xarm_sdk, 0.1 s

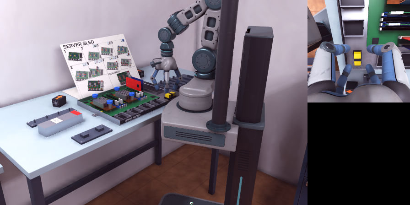R 246 -198 71, 0 1 -100, 33 -94 0, 68, tips 0 -44 157, 43 0 158, 0 43 158, -43 0 158. Base. Camera -149 1161 584, 30 -87 -39, -95 -32 0
arm.set_servo_cartesian([246.0, -198.0, 70.5, -179.7, -0.3, 19.3])
arm.set_gripper_position(358)
arm.move_thumb(0.0, -44.0, 157.3)
arm.move_index(42.5, 0.0, 157.6)
arm.move_middle(0.0, 42.5, 157.8)
arm.move_ring(-42.6, 0.0, 157.9)
base.move(0.0, 0.0, 0.0)

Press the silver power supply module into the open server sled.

arm.set_servo_cartesian([279.5, -152.5, 88.8, -179.7, -0.2, 19.8])
arm.set_gripper_position(508)
arm.move_thumb(0.0, -57.2, 157.0)
arm.move_index(57.2, 0.0, 157.2)
arm.move_middle(0.0, 57.5, 157.2)
arm.move_ring(-56.9, 0.0, 157.3)
